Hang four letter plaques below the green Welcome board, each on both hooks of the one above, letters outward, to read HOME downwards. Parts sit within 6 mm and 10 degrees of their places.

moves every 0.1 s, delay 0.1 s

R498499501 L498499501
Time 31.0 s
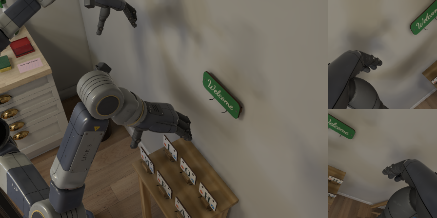C550 R493669373500600500593500538096t515488623i521606624m504606625r487607622l472604602e440681329 L458682490500600500408500462096t515512623i521394624m504394625r487393622l472396602e393674531

Le504505498
Le510514496
L498500500e513517494
Le508511496
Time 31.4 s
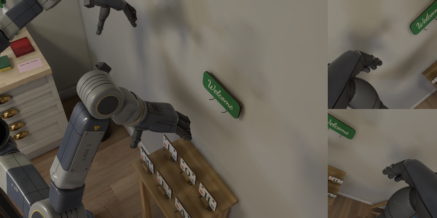C550 R493669373500600500593500538096t515488623i521606624m504606625r487607622l472604602e440681329 L458682490500600500408500462096t515512623i521394624m504394625r487393622l472396602e395676530

hold
hold
hold
hold
hold
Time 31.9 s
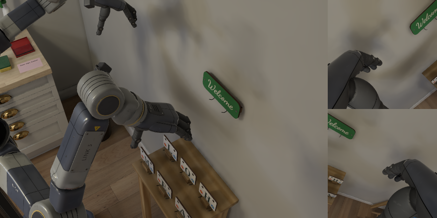C550 R493669373500600500593500538096t515488623i521606624m504606625r487607622l472604602e440681329 L458682490500600500408500462096t515512623i521394624m504394625r487393622l472396602e397679529

B500499505
B500496517
B500492534
B500489548
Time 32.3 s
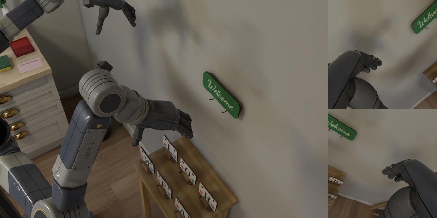C550 R495669376500600500592500540096t515488623i521606624m504606625r487607622l472604602e443681330 L457682492500600500408500460096t515512623i521394624m504394625r487393622l472396602e395679530

B499487559
B499485564
B500485565
B500486562
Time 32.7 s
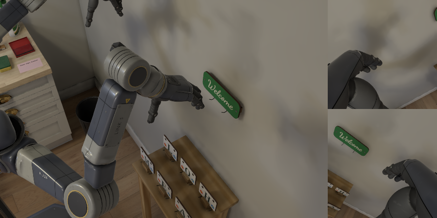C550 R502669397500600500583500555096t515488623i521606624m504606625r487607622l472604602e459681343 L445682505500600500417500445096t515512623i521394624m504394625r487393622l472396602e377679531

B500488553
B500491541
B500495526
hold
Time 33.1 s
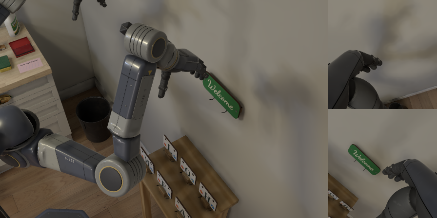C550 R506670418500600500573500568096t515488623i521606624m504606625r487607622l472604602e472681357 L432682514500600500427500432096t515512623i521394624m504394625r487393622l472396602e360679529

hold
hold
hold
hold
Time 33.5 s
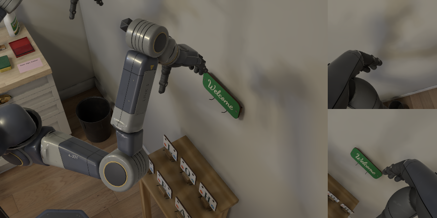C550 R506669420500600500572500569096t515488623i521606624m504606625r487607622l472604602e473680359 L430682516500600500428500430096t515512623i521394624m504394625r487393622l472396602e359679529

hold
Rt500499499i500502499
Rt500492497i500509496m500505498r500502499
Rt498485492i500517490m500513493r500510495l499505497
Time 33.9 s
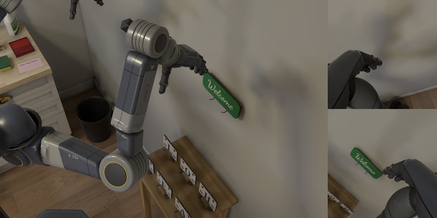C550 R506669420500600500572500569096t515488623i521606624m504606625r487607622l472604602e473681359 L430682516500600500428500430096t515512623i521394624m504394625r487393622l472396602e359679529

Rt499480487i500522484m500520486r500516490l499511492
Rt501483486i500518486m500515488r500517488l498518484
Rt501489490i500511490m500510491l499514487
Ri500505495m500507495r500507493
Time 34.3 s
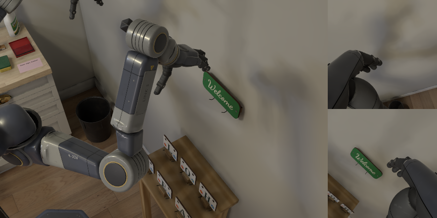C550 R506669420500600500572500569096t514468611i521625612m504624614r487621613l471615595e473681359 L430682515500600500428500430096t515512623i521394624m504394625r487393622l472396602e359679529

Rr500506495l499504495
Rt500501500i500498501m500501500r500502498l500501499
R499502499501502500500t500508506i500493505m500489508r500495505l502495505 L491499500e492499503
R500507498503505499500t500510509i500494505m500495504r500494505l501497504e498507492 L480499501e480495506
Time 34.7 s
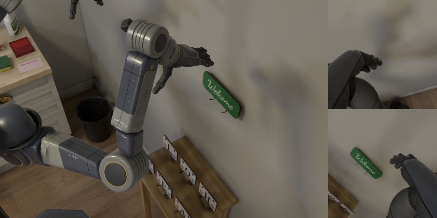C550 R506669420500600500572500569096t515464607i521630608m504630609r487629606l470623587e473681359 L430682516500600500428500430096t515512623i521394624m504394625r487393622l472396602e359679529

R502515497506509499500t500507505i500495503m500497500r500494505l501497504e495513483 L466499501e465491509
R504521497509512499500t500499500i500497503m500497503r500497503l501498502e492518477 L453500501e456495510
R505524496510514499500t500500499i500495504m500495504r500495504l501496504e489520475 L454499501e463502508
R505525496511515498500m500496503e490523479 L465499501
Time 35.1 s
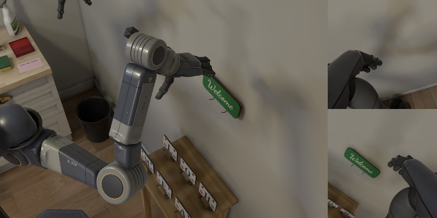C550 R508676420501600509580494559096t515472613i521623613m504624613r487623612l471618591e471686352 L417682516500600500428500430096t515512623i521394624m504394625r487393622l472396602e345676533

R507526496511515498500t500502502i500496503m500497502l500498502e492529485 L480500501e491503501
R509527497510515499500r500499500e493530490
R509527497510515499500t500501501e492531491
R507527496510514499500t500502501e490531491
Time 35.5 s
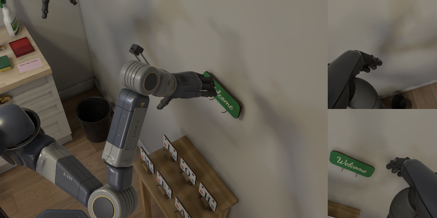C550 R512688419508597524591484537096t515473614i521618617m504619617r487619615l472615594e467698344 L407682517500600500428500430096t515512623i521394624m504394625r487393622l472396602e338678534

R505525495510514499500t500504502i500497501m500498501e490532495
R504525495510515498500t500515506i500491503m500494501e491537502
R505526497510515498500t500501501i500501500m501500500e490538503
R506526497510515499500t500498499i500503499m500502500e489532503
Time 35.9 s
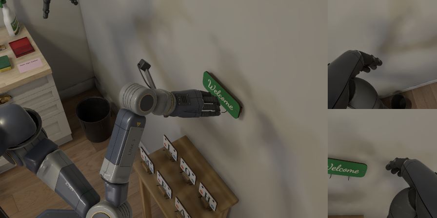C550 R516699417516592536597478512096t515478617i521615618m504617619r487619614l472615594e462713342 L408682516500600500428500430096t515512623i521394624m504394625r487393622l472396602e338678534

R507526497510515499500e487531503
R506527497510515499500e486531505
R506527497510515499500e485531507
R506526497510515498500e484531509
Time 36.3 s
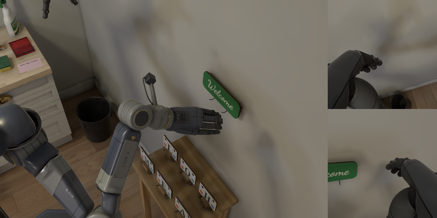C550 R520712416527585545596476486096t515476616i521618617m504619618r487619614l472615594e456728343 L408682517499600500428500430096t515512623i521394624m504394625r487393622l472396602e338678534

R505526497510515498500e483530511
R505526497510515499500e483529513
R506526497510515499500e483527514
R507527497510515499500e482526516
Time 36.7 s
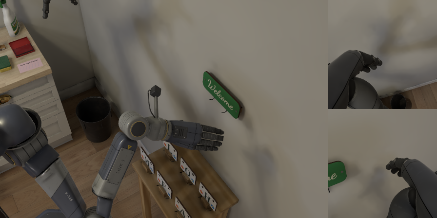C550 R523723415541576551589479460096t515476616i521618617m504619618r487619614l472615594e448741348 L408682517500600500428500430096t515512623i521394624m504394625r487393622l472396602e338678534

R507527497510515498500e481525517
R506527498510515498500e481522518
R505526498510515499500e483520518
R506526498510515499500e484517518
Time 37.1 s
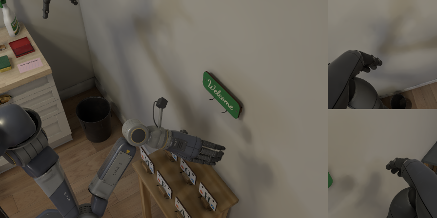C550 R528735414554567551577485438096t515476616i521618617m504619618r487619614l472615594e439753355 L408682517499600500428500430096t515512623i521394624m504394625r487393622l472396602e338678534

R507526498510515499500e486515518
R506526498510514498500e489512516
R505522498509512498500e492508512
R503515498506509499500
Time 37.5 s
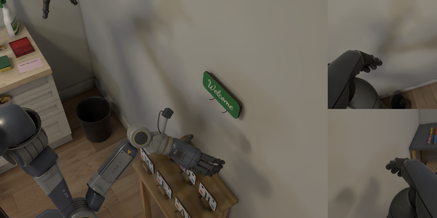C550 R531747414566558547561495421096t515476616i521618617m504619618r487619614l472615594e433759363 L408682517500600500428500430096t515512623i521394624m504394625r487393622l472396602e338678534

R501508498503505500500
R500503499502502500500
hold
hold
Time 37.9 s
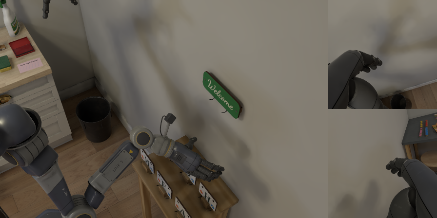C550 R533751413571554545553500415096t515476616i521618617m504619618r487619614l472615594e431761366 L408682517500600500428500430096t515512623i521394624m504394625r487393622l472396602e338678534

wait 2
R498498499 L498499499
R498498498 L497499499
R498499498
hold
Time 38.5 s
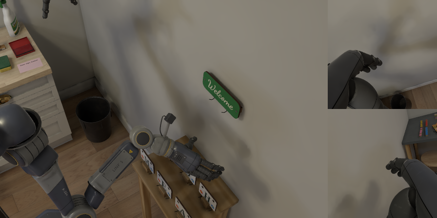C550 R533751413571554545553500416096t515476616i521618617m504619618r487619614l472615594e431761366 L407682517500600500428500430096t515512623i521394624m504394625r487393622l472396602e338678534

hold
hold
R499501500 L499500499
R499504500e502504500 L499504499e499504500
R499508499e503509500 L499509499e499509500
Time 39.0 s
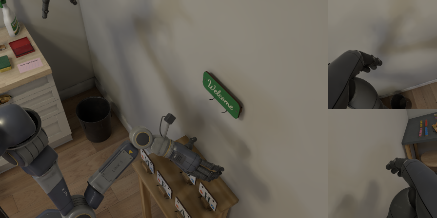C550 R533751413571554545553500415096t515476616i521618617m504619618r487619614l472615594e431761366 L407682517500600500428500430096t515512623i521394624m504394625r487393622l472396602e338678534

R499512499e502513500 L498512500e500514500
R499515499e502516500 L498515500e501517500
R499520500e501519501 L499520499e500521500
R499523500e499521501 L499524499e500524501
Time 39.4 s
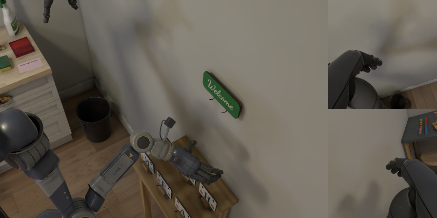C550 R533757413571554545553500416096t515476616i521618617m504619618r487619614l472615594e431767365 L407688517500600500428500430096t515512623i521394624m504394625r487393622l472396602e337684534

R498524499e498521501 L499524499e500524501
R498522499e499521501 L499522499e500522500
R499520499e502520501 L498520499e500521500
R499519499e503520500 L498519499e500520500
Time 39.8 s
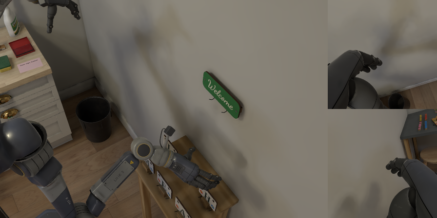C550 R532768413571554545553500415096t515476616i521618617m504619618r487619614l472615594e430776366 L407699517500600500428500430096t515512623i521394624m504394625r487393622l472396602e337694534

R499521499e501521500 L499521499e500522500
R499521499e501521501 L499521500e500522500
R499521499e501520501 L499521500e500522500
R499519500e502519500 L499519499e500521500
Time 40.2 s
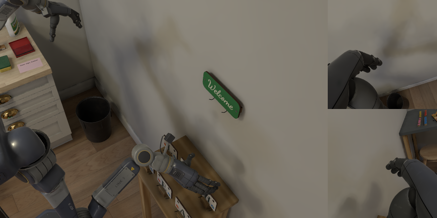C550 R533777413571554545553500416096t515476616i521618617m504619618r487619614l472615594e430786366 L407708517500600500428500430096t515512623i521394624m504394625r487393622l472396602e337704534

R499518500e503519500 L498518499e501520500
R499519499e502520500 L498519499e500521500
R499521499e501521500 L499521499e500521500
R499521499e501521501 L499521499e500522500
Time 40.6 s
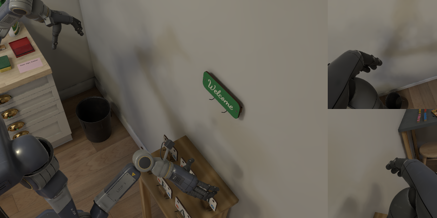C550 R533786413571554545554500416096t515476616i521618617m504619618r487619614l472615594e430795366 L407717517500600500428500430096t515512623i521394624m504394625r487393622l472396602e337713534

R499521499e501521501 L499521499e500522500
R498521500e501520500 L499521500e500522500
R498519500e502519500 L499519500e501520500
R499518499e503519500 L499518499e501520500
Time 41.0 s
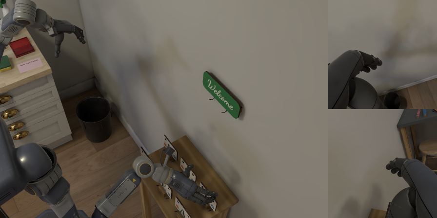C550 R532796413571554545554500416096t515476616i521618617m504619618r487619614l472615594e430805366 L407727517500600500428500430096t515512623i521394624m504394625r487393622l472396602e337722534

R499519499e502520500 L499520499e500521500
R499520499e501520501 L499521499e500522500
R499520500e501520501 L498520499e500521500
R499520500e502520501 L498519499e500521500
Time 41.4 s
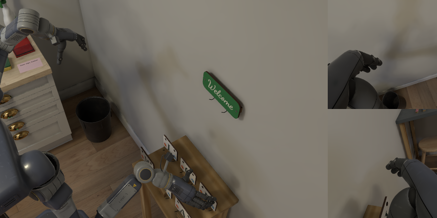C550 R532805413571554545553500415096t515476616i521618617m504619618r487619614l472615594e430814366 L407736517500600500428500430096t515512623i521394624m504394625r487393622l472396602e337731534

R499520499e502520500 L499520500e500521500
R499519499e502520500 L499520500e500521500
R499517499e503519500 L499517499e501519500
R499513500e506517499 L499513499e501516499
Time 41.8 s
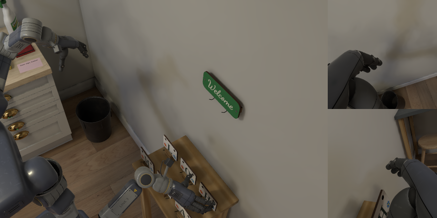C550 R532814413571554545553500415096t515476616i521618617m504619618r487619614l472615594e430823366 L407745517500600500428500430096t515512623i521394624m504394625r487393622l472396602e337741534

R499509500e505512499 L499509499e501511499
R499505499e502506500 L499505499
R499501499e501501501
Re501499501
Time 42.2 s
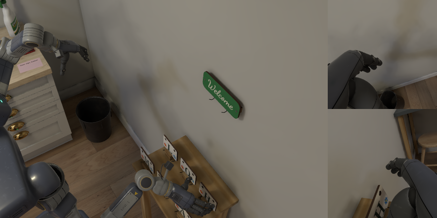C550 R532819413571554545553500416096t515476616i521618617m504619618r487619614l472615594e431829365 L407749517500600500428500430096t515512623i521394624m504394625r487393622l472396602e338746534

hold
hold
R503506503
R508513506
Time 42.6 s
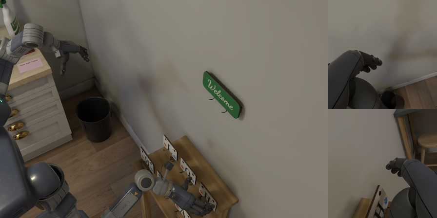C550 R533819413571554545553500415096t515476616i521618617m504619618r487619614l472615594e431829365 L407750517500600500428500430096t515512623i521394624m504394625r487393622l472396602e338746534

R514520510499499500500
R517525512
R516525512
R513522509
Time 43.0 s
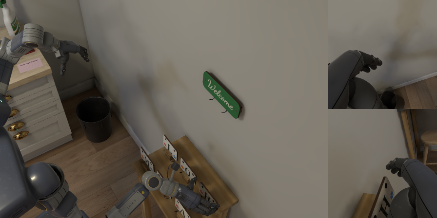C550 R539829418570555545554500416096t515476616i521618617m504619618r487619614l472615594e434828367 L407750517500600500428500430096t515512623i521394624m504394625r487393622l472396602e338746534

R509517506e508496501
R506512504
R503506502
hold
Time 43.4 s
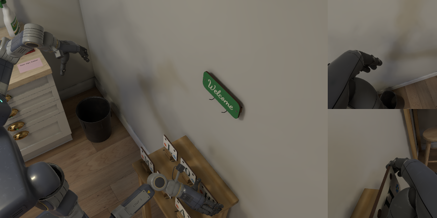C550 R543836421570555545554499416096t515476616i521618617m504619618r487619614l472615594e437827368 L407750517500600500428500430096t515512623i521394624m504394625r487393622l472396602e338746534

hold
Rt500501501i500495503m500495503r500497503l500496503
Rt500504503i500498501m500498501r500495504l500496504
Rt500506503i500496502m500497501
Rt500512504i500494502m500497500r500495503l500496503
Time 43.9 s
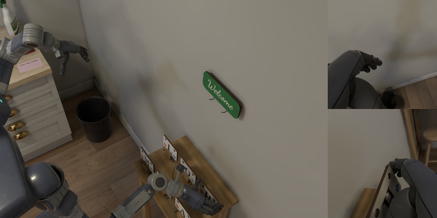C550 R544836421571555545554499416096t515477617i521615619m504616620r487616616l472612596e437827368 L407750517500600500428500430096t515512623i521394624m504394625r487393622l472396602e338746534

Rt500515505i500492503m500496501
Rt500512503
Rt500509503i500494503m500497501r500498501
Rl500501499
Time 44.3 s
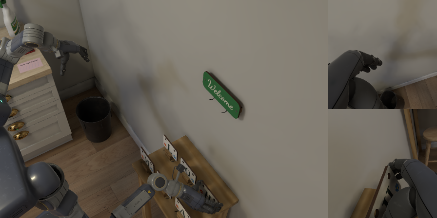C550 R544836421570555545554500416096t515487621i521612620m504612621r488612619l472607601e437827368 L407750517500600500428500430096t515512623i521394624m504394625r487393622l472396602e338746534

Rt501508502i500492503m500497501r500497501l499500500
R499499499t501510502i500490504m500497502r500497501l500499501
R498499499m500497502r500497502
R497499498i500489504r500497501
Rt499509502
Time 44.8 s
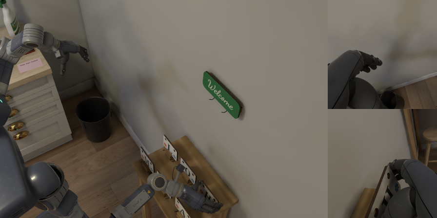C550 R543836421571555545554500416096t516489622i521613620m504609623r488609620l472605602e437827368 L407750517500600500428500430096t515512623i521394624m504394625r487393622l472396602e338746534

R498498499i500488504r500496501
R498496499
R499495499
R499496500501500499500
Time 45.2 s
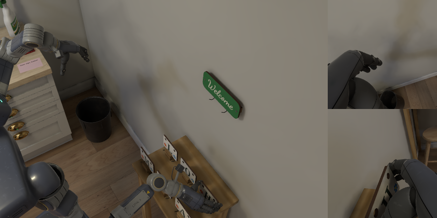C550 R543836420571555545554500416096t516488622i521612620m504609623r488608621l472605602e436827368 L407750517500600500428500430096t515512623i521394624m504394625r487393622l472396602e338746534

R500497501502499498500
R501498501502499498500
R502499501502500497500
R502499502502500496500
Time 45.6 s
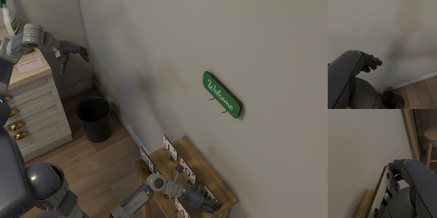C550 R543835420571552546554500416096t515488622i521611620m504609623r487609621l472605602e436827368 L407750516500600500428500430096t515512623i521394624m504394625r487393622l472396602e338746534

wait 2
R499499500
hold
Rt498509502r501496501
R499497500
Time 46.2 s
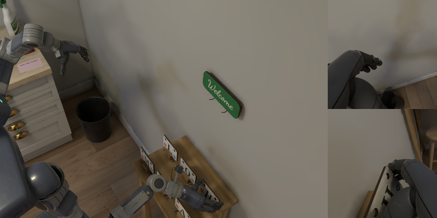C550 R544834421573549547554500416096t515488622i521611620m504609623r487609621l472605602e435828369 L407750517500600500428500430096t515512623i521394624m504394625r487393622l472396602e338746534

R500495500
R500491500
R500486500
R500478500
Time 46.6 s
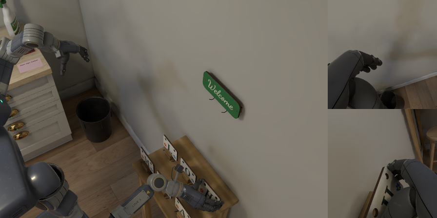C550 R544832421573549547554500416096t514488622i521610621m504609623r488609621l472605602e436827369 L407750517500600500428500430096t515512623i521394624m504394625r487393622l472396602e338746534

R500468500t501509502i500492503e515491497
R499458502e521487497
R498451505e526484500
R497449511e530480505
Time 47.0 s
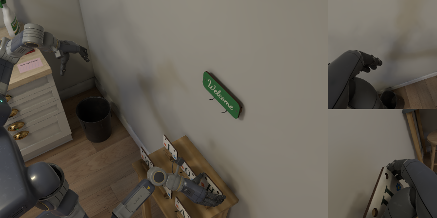C550 R544819422573549547554500416096t515488622i521610621m504609623r488609621l472605602e442824368 L407750517500600500428500430096t515512623i521394624m504394625r487393622l472396602e338746534

R496450517e533477510
R495452521499500501500e533475515
R494454523e532473520
R494454524500500501500e530470523
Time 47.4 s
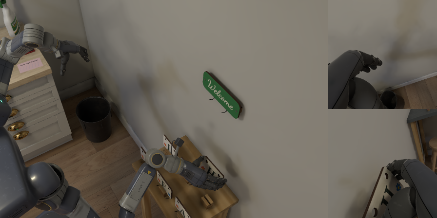C550 R543797429573550547554500416096t515488622i521611621m504609623r488609621l472605602e456814372 L407750517500600500428500430096t515512623i521394624m504394625r487393622l472396602e338746534

R494454524500500501500e528468525
R494453524499500501500e526466527
R494454524e523463529
R494454524e518464529
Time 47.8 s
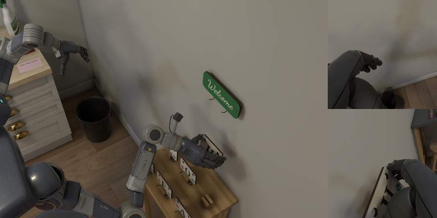C550 R541777440572552546554500416096t515488622i521611621m504609623r488609621l472605602e468800382 L407750517500600500428500430096t515512623i521394624m504394625r487393622l472396602e338746534

R493454524499500500500e515461529
R493454523499501501500t499508501r500495502
R494456522
R495466518
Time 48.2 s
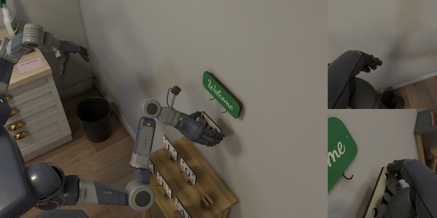C550 R538757451572553545554500416096t515488622i521611621m504609623r488609621l472605602e475783395 L407750517500600500428500430096t515512623i521394624m504394625r487393622l472396602e338746534

R497477511500500500500m500498500r501493502
R498488504
R499496500
hold
